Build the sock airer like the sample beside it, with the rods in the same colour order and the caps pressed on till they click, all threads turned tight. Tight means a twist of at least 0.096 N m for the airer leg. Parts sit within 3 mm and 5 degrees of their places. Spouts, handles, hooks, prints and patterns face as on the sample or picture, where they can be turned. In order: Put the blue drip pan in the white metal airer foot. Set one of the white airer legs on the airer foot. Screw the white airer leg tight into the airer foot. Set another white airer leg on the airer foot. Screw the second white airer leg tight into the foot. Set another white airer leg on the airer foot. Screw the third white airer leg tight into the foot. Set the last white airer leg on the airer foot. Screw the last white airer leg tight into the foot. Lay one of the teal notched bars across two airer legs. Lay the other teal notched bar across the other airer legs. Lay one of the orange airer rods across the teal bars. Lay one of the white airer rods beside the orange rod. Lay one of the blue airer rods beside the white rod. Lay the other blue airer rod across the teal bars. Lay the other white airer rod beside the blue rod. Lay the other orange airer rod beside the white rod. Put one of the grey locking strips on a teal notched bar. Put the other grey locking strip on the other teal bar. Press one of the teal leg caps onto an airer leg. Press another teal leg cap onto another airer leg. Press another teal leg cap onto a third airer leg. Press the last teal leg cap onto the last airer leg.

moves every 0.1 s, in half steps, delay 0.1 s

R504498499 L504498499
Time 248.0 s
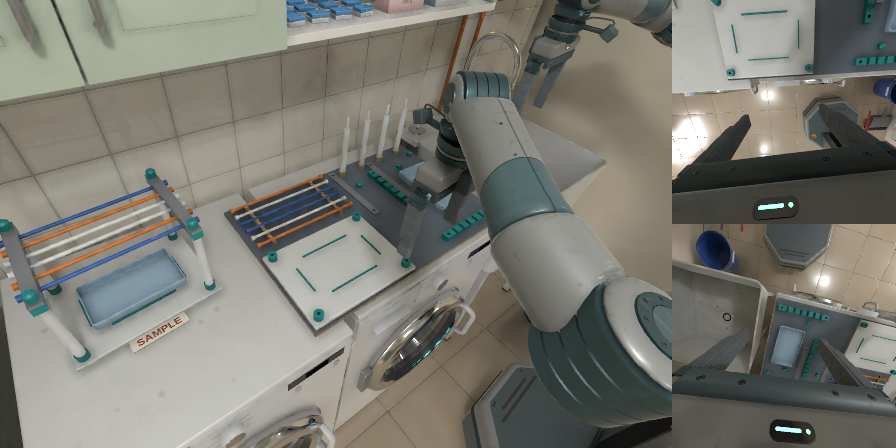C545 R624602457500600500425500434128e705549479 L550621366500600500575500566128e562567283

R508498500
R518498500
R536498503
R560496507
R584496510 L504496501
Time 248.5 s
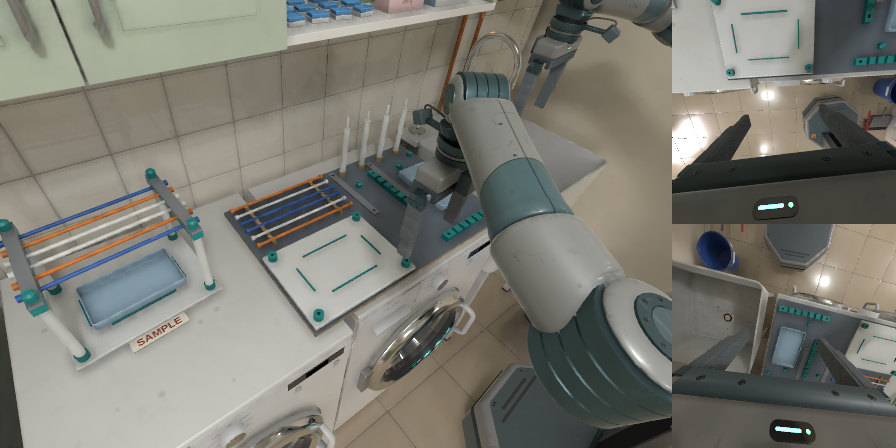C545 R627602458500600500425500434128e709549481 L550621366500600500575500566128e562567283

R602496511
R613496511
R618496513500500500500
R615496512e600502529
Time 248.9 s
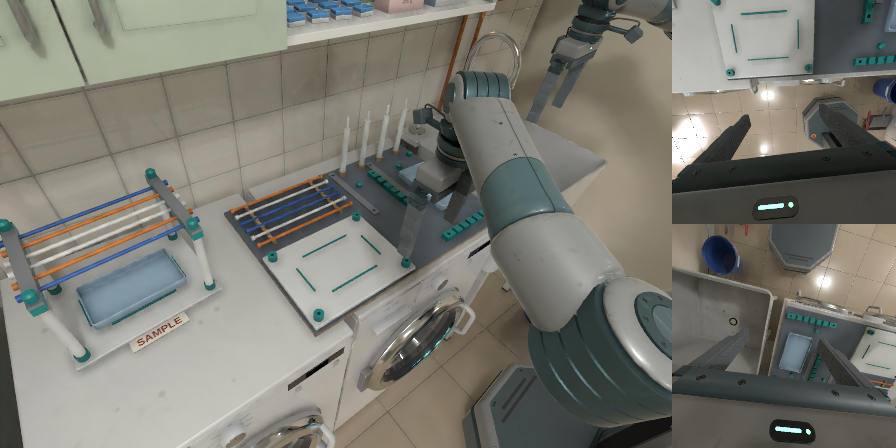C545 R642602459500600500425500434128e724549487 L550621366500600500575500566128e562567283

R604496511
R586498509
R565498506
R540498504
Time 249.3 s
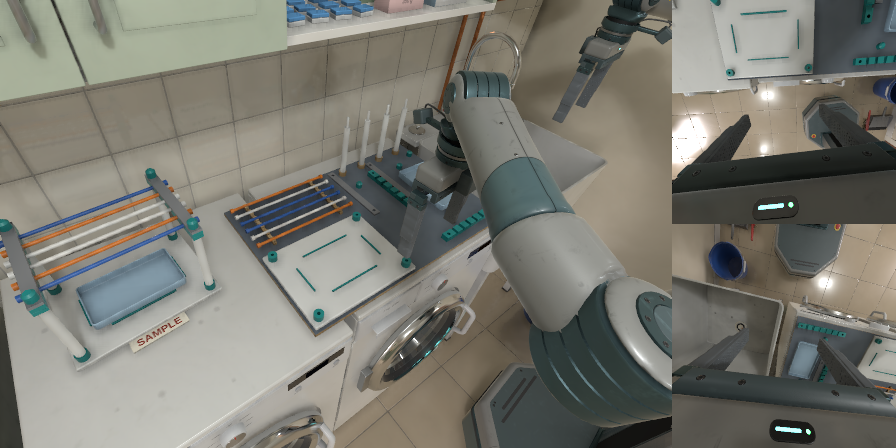C545 R657601461499600500425500434128e737550490 L551621366500600500575500566128e562567283

R522498501
hold
hold
hold
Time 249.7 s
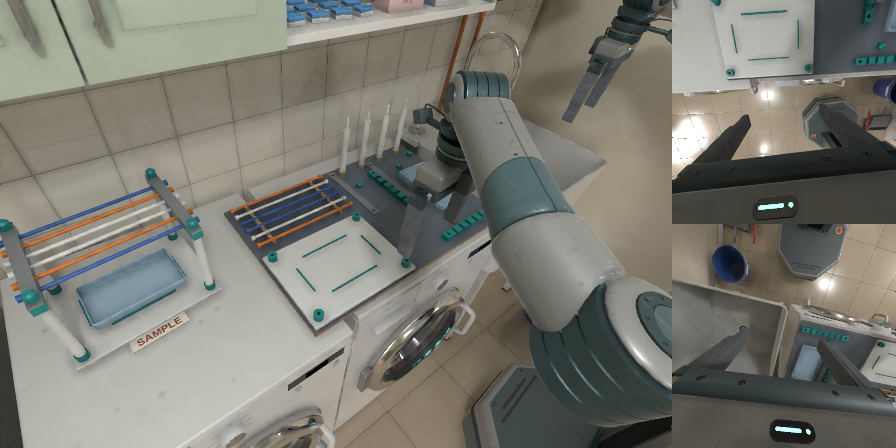C545 R661601462500600500425500434128e739550491 L550621366500600500575500566128e562567283

hold
hold
R504498499
R506498499
hold
hold
R504498499
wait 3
B502504501
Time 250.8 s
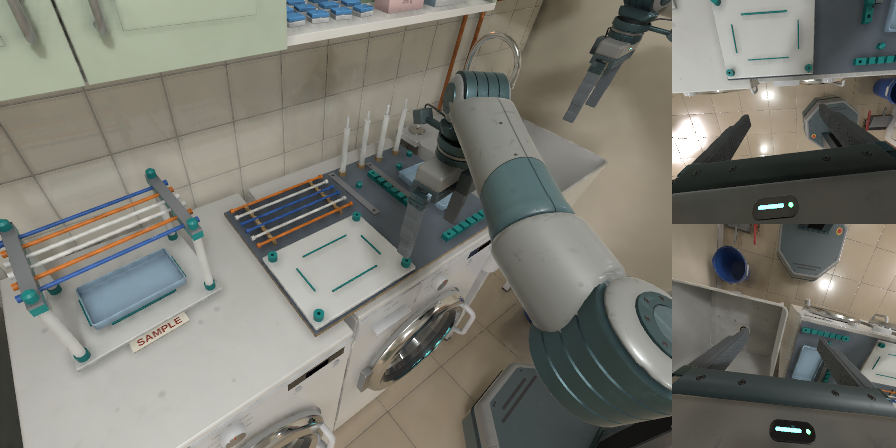C545 R661601462500600500425500434128e740550491 L550621366500600500575500566128e562567283

B506512504
B511520506
B516528508
B520535511
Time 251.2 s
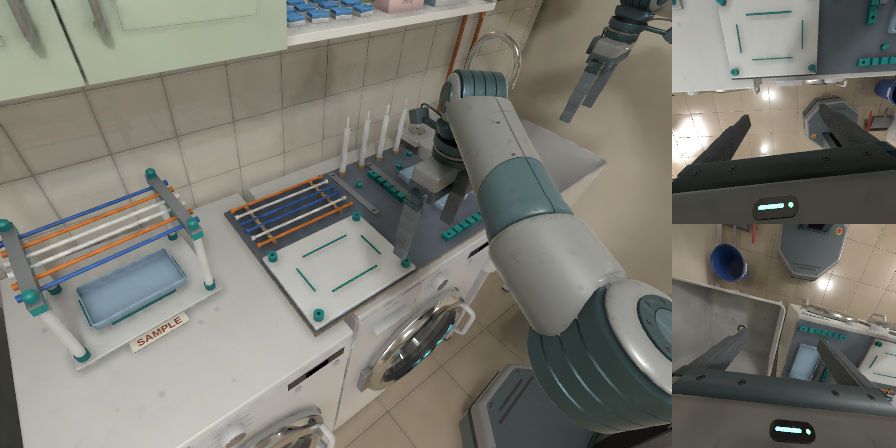C545 R654601460499600500426500433128e729550489 L545621363500600500574500567128e554567279

B523541513
B525547514
B528552516
B530556517
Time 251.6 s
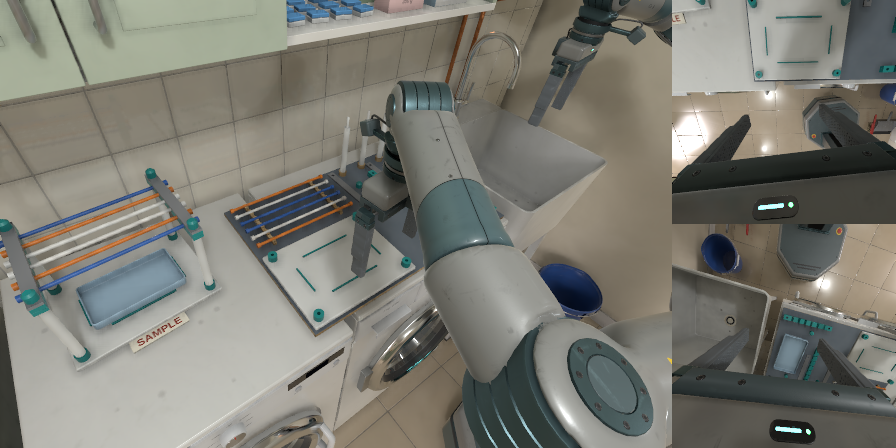C545 R629601453500600500428500430128e701550485 L523621352500600500572500570128e535567267

B532559518
B533562519
B534564520
B534564520
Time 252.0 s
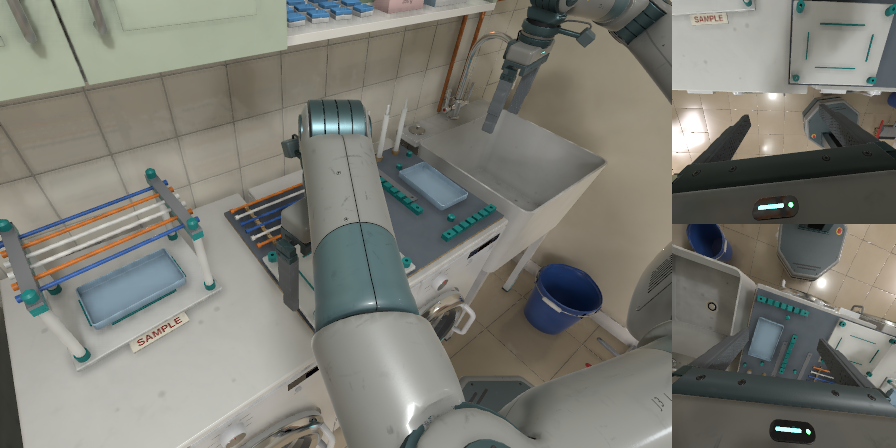C545 R594601440500600500432500427128e664550476 L494621334500600500568500574128e511567250

B534563519
B533561519
B531558518
B529554517
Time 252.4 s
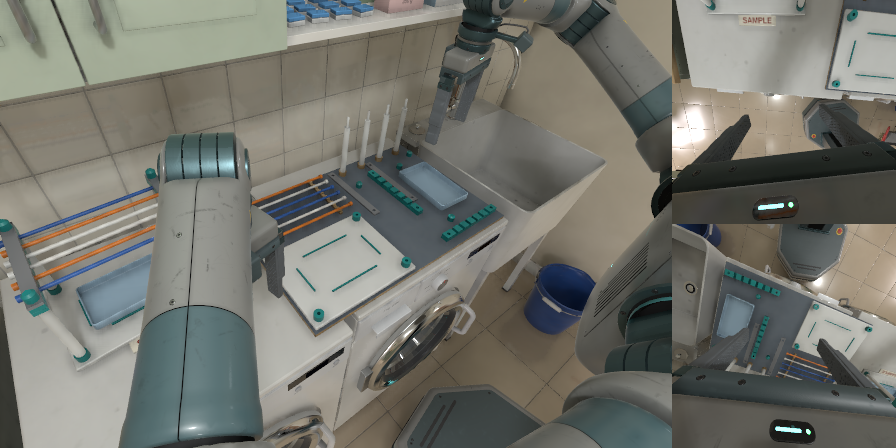C545 R559601426500600500436500423128e628550466 L465621314500600500563500577128e488567231

B527549515
B524544514
B521538512
B517532510
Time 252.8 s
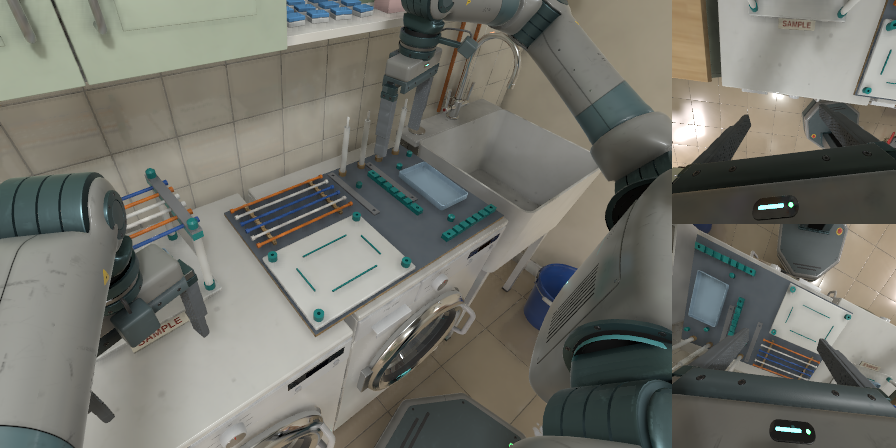C545 R533601413500600500440500420128e602550457 L444621297500600500560500580128e471567217

B513524507
B509516505
B505508503
hold
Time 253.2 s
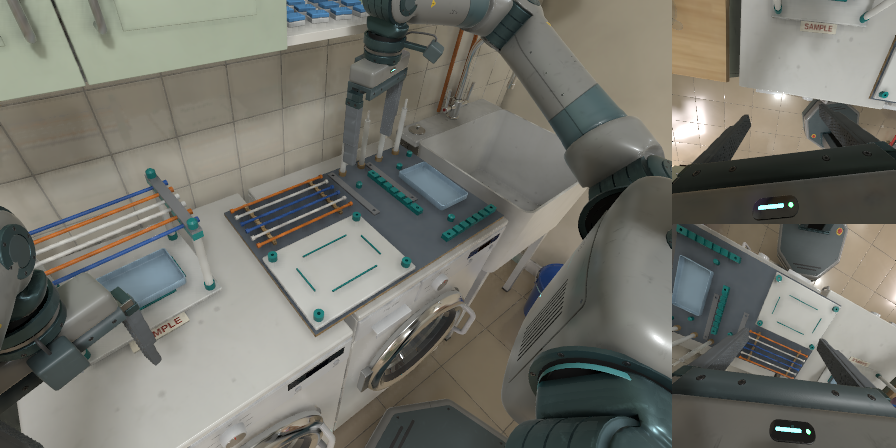C545 R521601407500600500442500419128e592550454 L435621289501600500558500581128e465567211

hold
hold
hold
hold
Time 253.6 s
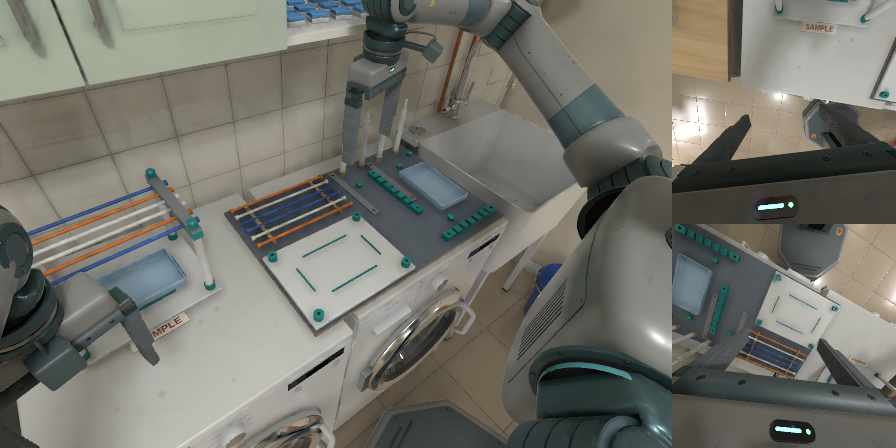C545 R522601408500600500442500419128e591550453 L436621290500600500558500581128e465567211

hold
hold
hold
R506498501
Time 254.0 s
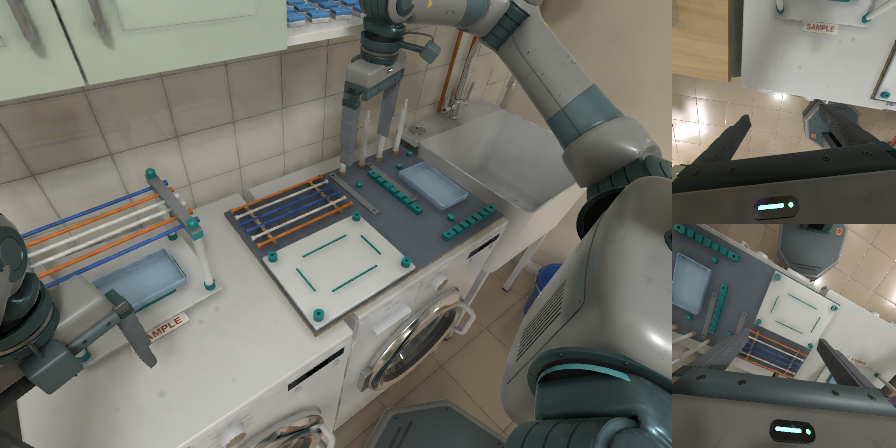C545 R521601407500600500442500419128e591550453 L435621289500600500558500581128e465567211

R511500507
R520502517
R539510534500502500500
R559520554500504500500
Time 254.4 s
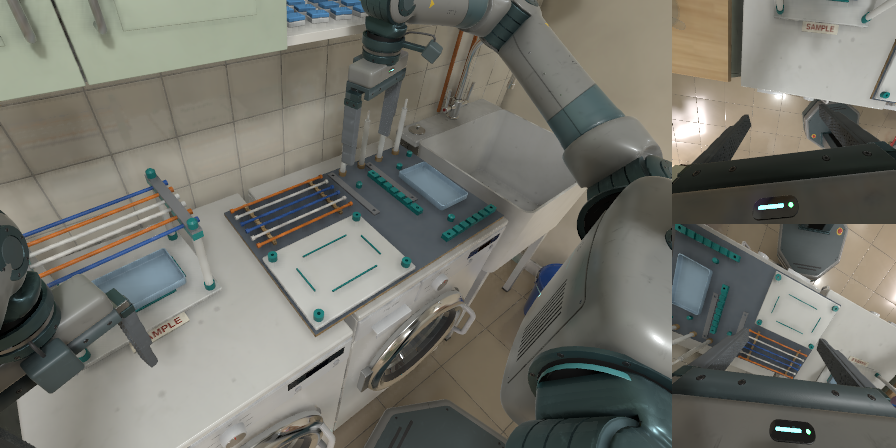C545 R523601409500600500442500419128e594551455 L435621290500600500558500581128e465567211

R577538571500506500500
R588554579500508500500e603548540
R593568583500512500500e612554538
R593574583500512500500e616558533
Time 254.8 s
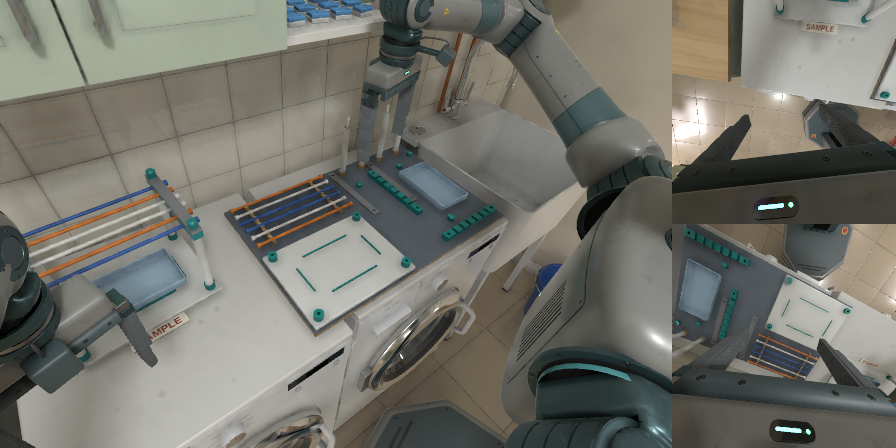C545 R534608419500600500439500421128e609558461 L435621290500600500558500581128e465567211

R590578584500514500500e617562527
R591580582500512500500e617560519
R591580582500512500500
R591580582500512500500
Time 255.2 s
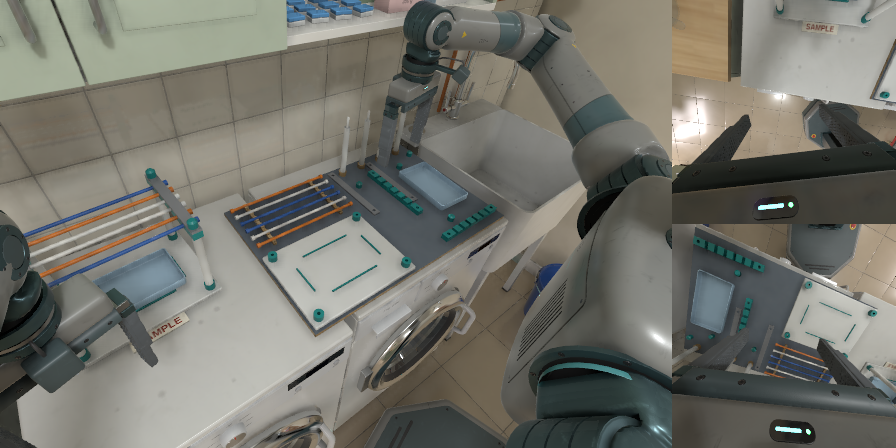C545 R548620433499600500433500425128e629567465 L435621290500600500558500581128e465567211

R591582582500514498500
R591582582500514498500
R589582580500514500500
R589584580500514500500
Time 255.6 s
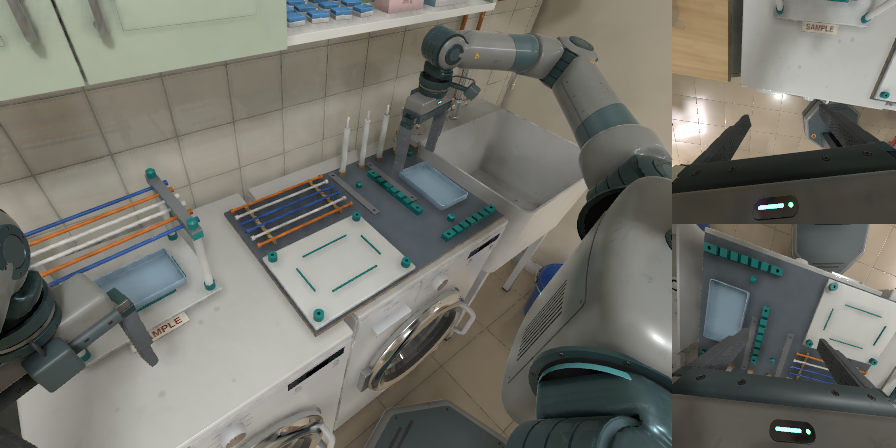C545 R562633446500600499428500430128e647577464 L435621290500600500558500581128e465567211

R589584580502512500500
R588584579502512500500
R588584579502512500500
R586586579502514499500
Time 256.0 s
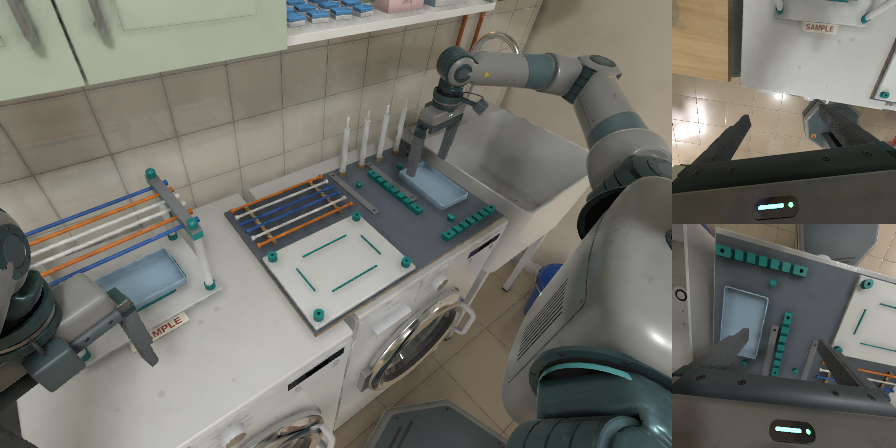C545 R575647458499600499424499435128e663583460 L435621290500600500558500581128e465567211

R586588579500514498500
R582590576500514498500
R572588565502512500500
R561584554502508500500
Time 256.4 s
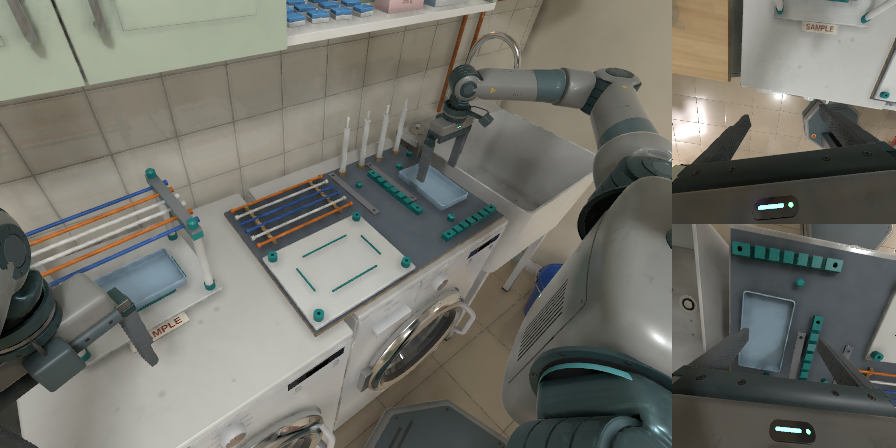C545 R588661471500600499419500441128e673587456 L435621290500600500558500581128e465567211

R541570535502506500500
R522552520
R509530506
hold
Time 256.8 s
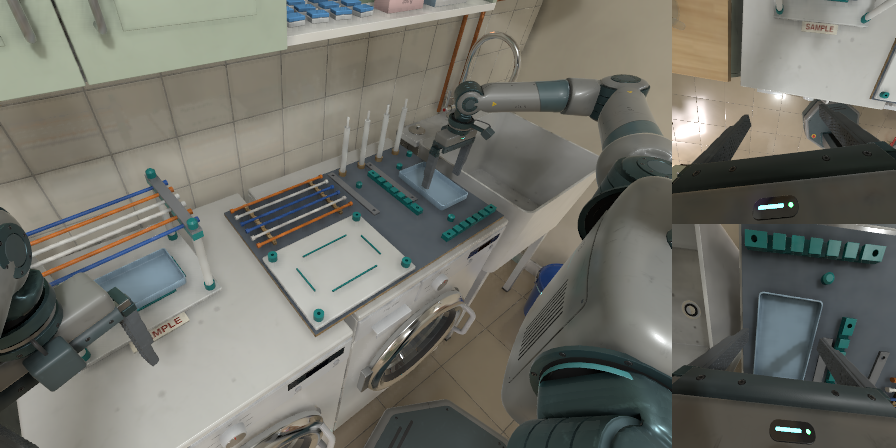C545 R595672477500600499417500444128e675589455 L435621290500600500558500581128e465567211

hold
hold
hold
R502498499
hold
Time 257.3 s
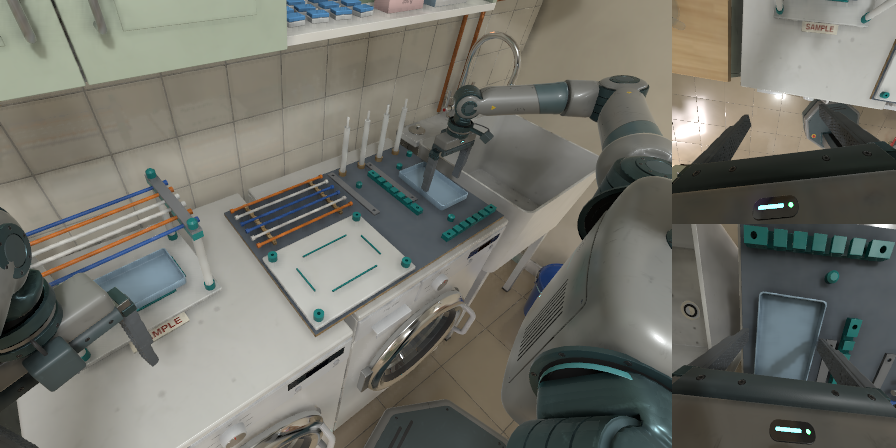C545 R595673477500600500417500444128e675589455 L435621290500600500558500581128e465567211

R499498496
hold
hold
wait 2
R501504496
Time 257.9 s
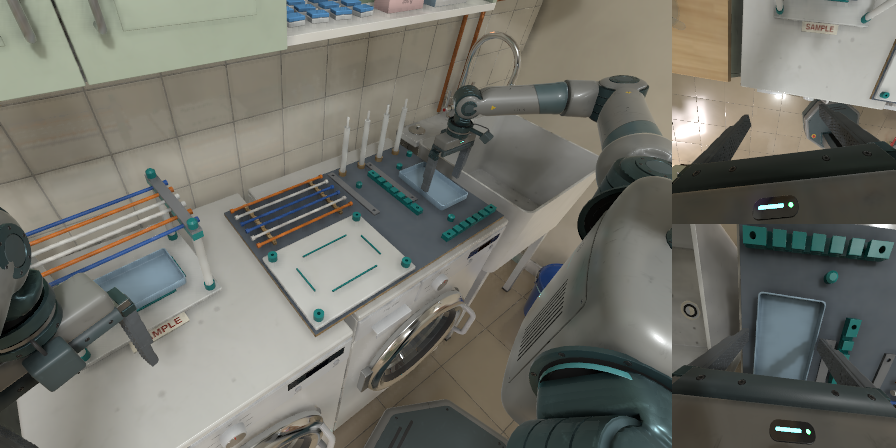C545 R595673477500600500417500444128e675589455 L435621290500600500558500581128e465567211

R499510494
R500524492
R498532491
R499534494e490500508
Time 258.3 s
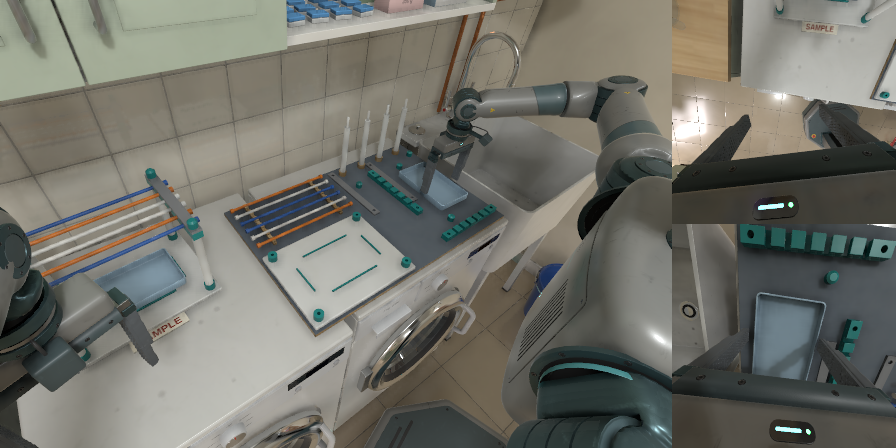C545 R594676476500600500417500444128e675589455 L435621290500600500558500581128e465567211

R499526496
R500516498
hold
hold
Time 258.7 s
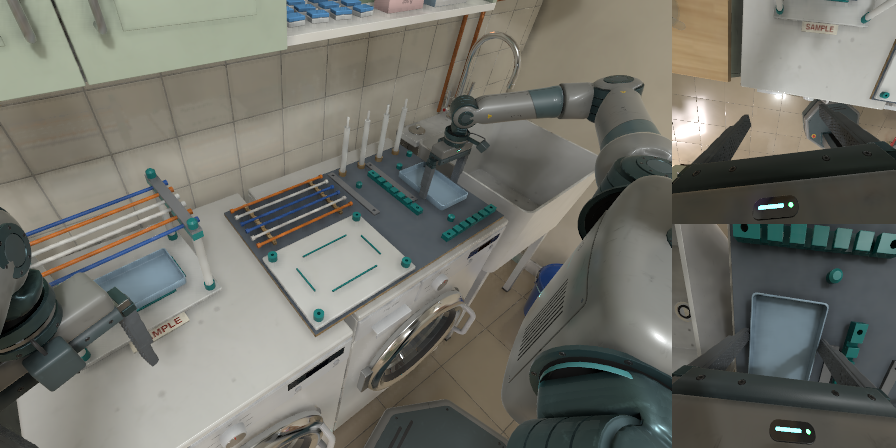C545 R594680475500600500417500444128e674589456 L435621290500600500558500581128e465567211

hold
R500498498500500500490
hold
R500498498500500500497
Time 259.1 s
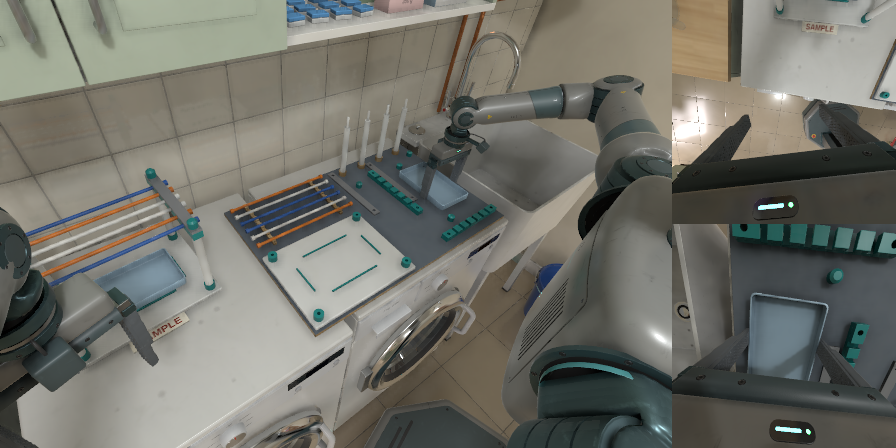C545 R594680475500600500417500444120e674589456 L435621290500600500558500581128e465567211

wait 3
R502486499
R499476496
R489462487500506500500
R472456470500516500500
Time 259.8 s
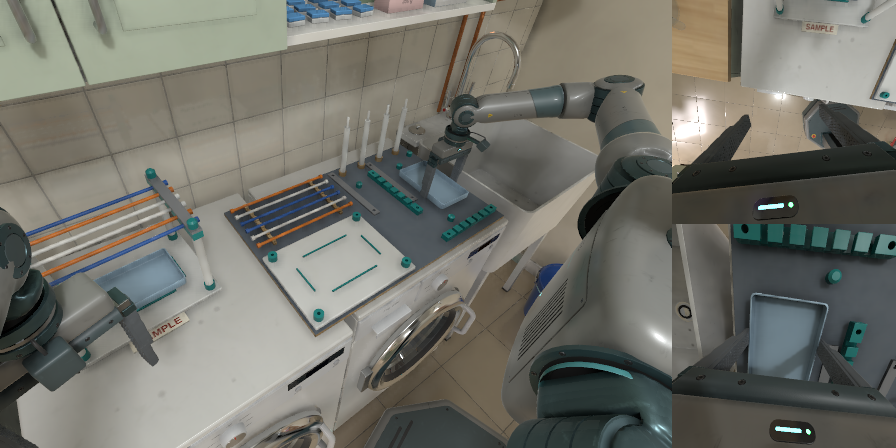C545 R594678475500600500417500445120e674589456 L435621290500600500558500581128e465567211

R447454446502528500500
R424456424500540500500
R410464408500548502500
R399470399500554502500e406492537
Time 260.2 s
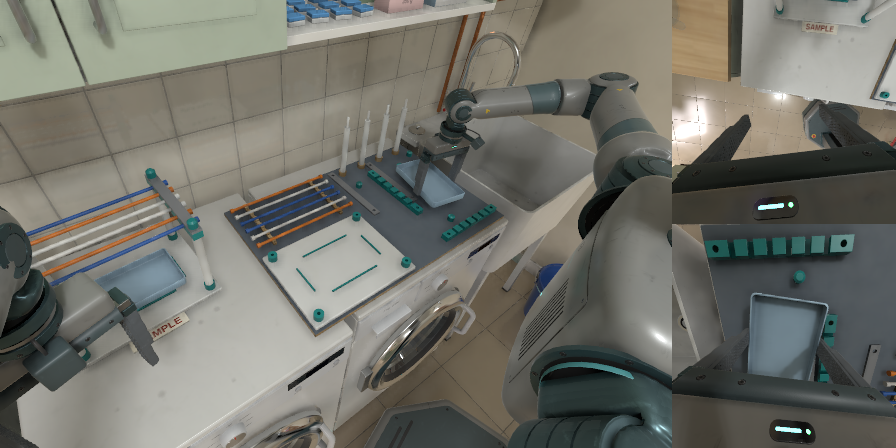C545 R584671465500600500408500461120e667588459 L435621290500600500558500581128e465567211

R396480396500556502500e392492535
R394484394500556500500e380494534
R394488394500556500500e367496531
R395490392500554500500e362498526
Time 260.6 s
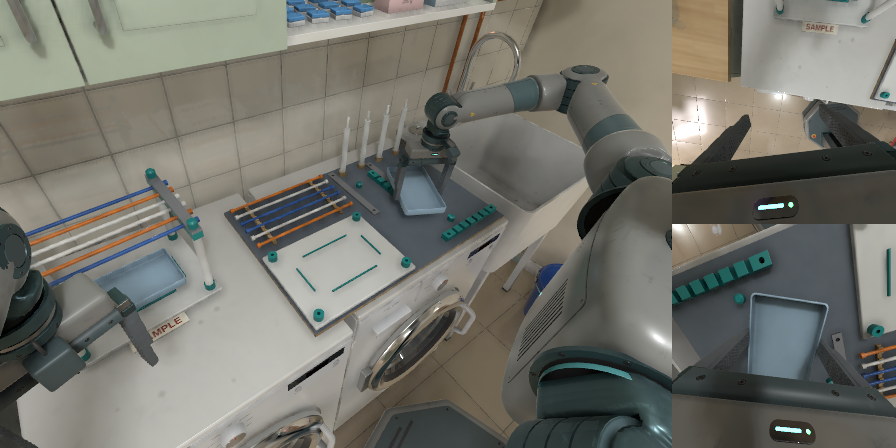C545 R567669449500600501400500491120e650587464 L435621290500600500558500581128e465567211

R395494392500554502500e357498518
R394494394500554502500
R394496394500556502500
R393496393500556502500
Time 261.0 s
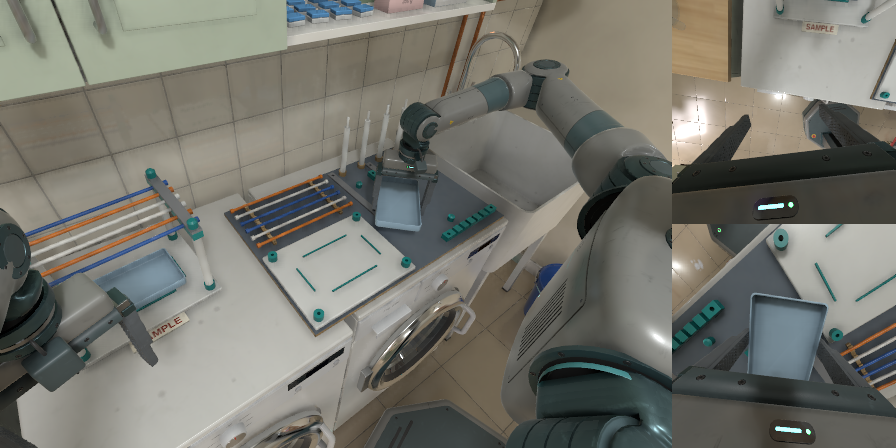C545 R550668432500600501402500520120e627587466 L435621290500600500558500581128e465567211

R393498393500556502500
R394500394500556502500e345510476
R394502394500554502500e344508465
R394504394498554501500e346510456
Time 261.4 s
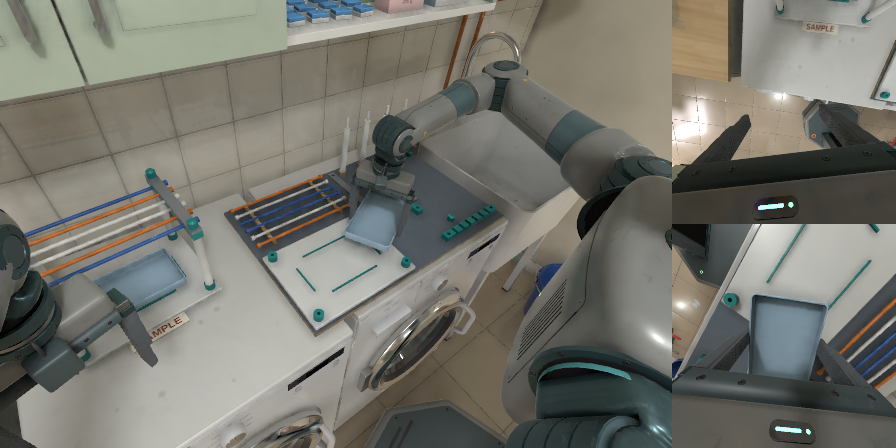C545 R533668416500600501413500549120e602589463 L435621290500600500558500581128e465567211

R394508395498554501500e354518449
R395514398498554501500e362522443
R407520409500548502500e380526444
R422526423500540502500e403528449
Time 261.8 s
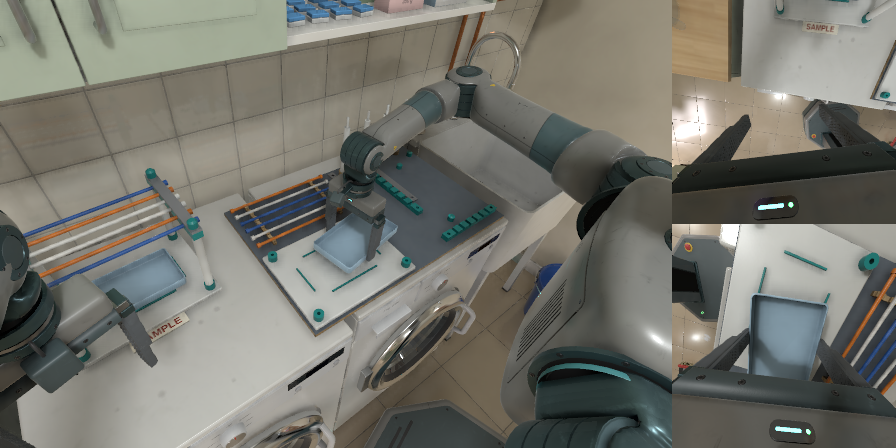C545 R516670400500600500431500572120e579591455 L435621290500600500558500581128e465567211

R449528448500528502500e437526464
R470528470e463524476
R489520487500508502500e484512490
Re495506497
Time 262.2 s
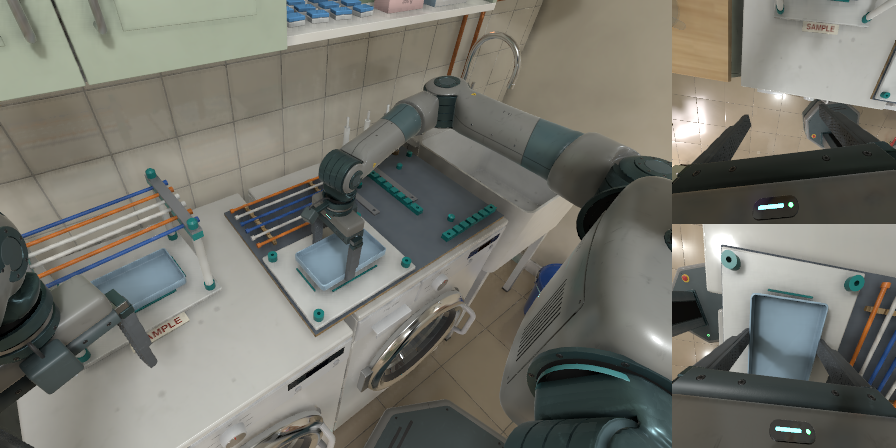C545 R509675393500600500440500580120e571595450 L435621290500600500558500581128e465567211

hold
hold
hold
hold
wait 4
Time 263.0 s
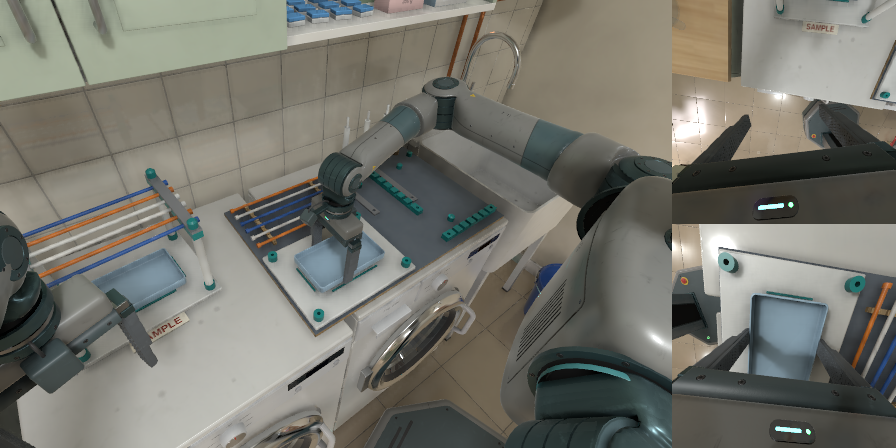C545 R509675393499600500441500580120e571595450 L435621290500600500558500581128e465567211

hold
R504500499
R504506499
R504508499
R502508500
R502504500
hold
